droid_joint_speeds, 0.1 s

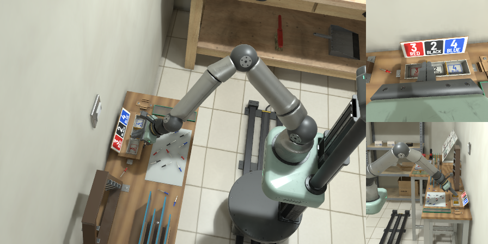R joints 27 49 49 105 65 -34 -81, 699 80 60, 70 0 -71, 0 -100 0, 1. Torso joints 505. Camera 445 942 1659, 4 -52 -86, -98 -17 6

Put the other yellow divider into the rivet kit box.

[-0.03, 0.01, 0.00, -0.01, 0.01, -0.02, 0.00, 1.00, 0.000]
